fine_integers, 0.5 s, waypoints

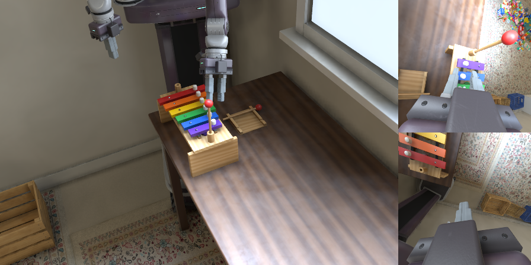R 348 -257 1053, 1 0 -100, 68 -73 0, 0. L 508 49 933, 54 -17 -82, 22 -92 33, 30. Base. Camera 1608 -56 1743, -76 3 -65, 12 99 -10
34755,-25651,105347,-29220,-11520,-154,0,50848,4886,93335,27319,4457,7684,2959,0,0,0

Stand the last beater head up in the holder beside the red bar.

34742,-25628,105369,-29234,-11520,-142,1,44362,9447,88746,28719,10375,1551,2959,3,-7,0
